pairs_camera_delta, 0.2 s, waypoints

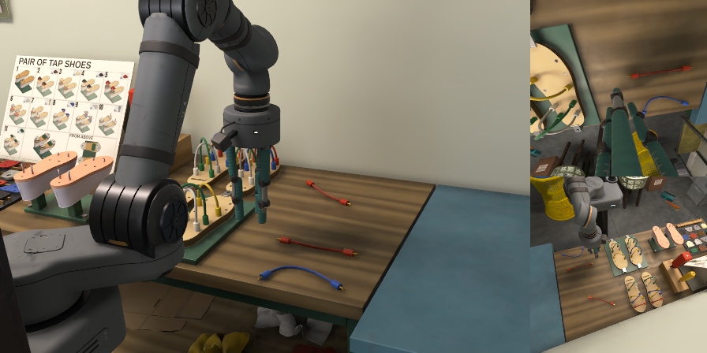R -22 65 1204, 1 94 35, 99 -5 11, 36. Base. Camera 598, -6 -92 -39

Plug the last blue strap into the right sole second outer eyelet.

position x=+32 y=+19 z=-29 rotation rx=-12.3 ry=+4.7 rz=-8.2 grip=+1 | base forward=+0 left=+0 turn_left=+0.0
